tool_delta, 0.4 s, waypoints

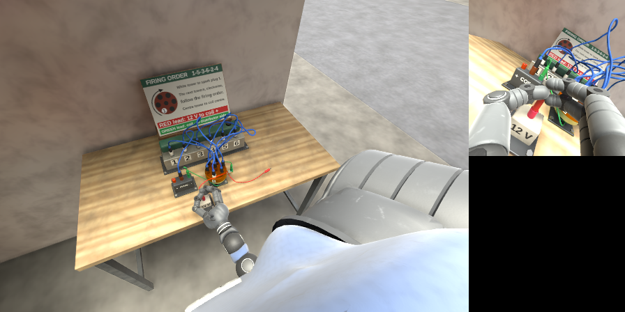R -147 793 468, -54 1 84, 74 -47 48, 0, tips 0 -7 158, 15 7 160, -15 6 159. Base. Head -38 50. Camera 900, 0 76 65, 100 0 0

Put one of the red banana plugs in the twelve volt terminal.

R499501501500500501516t500486502i500513500m500513501 B500500500
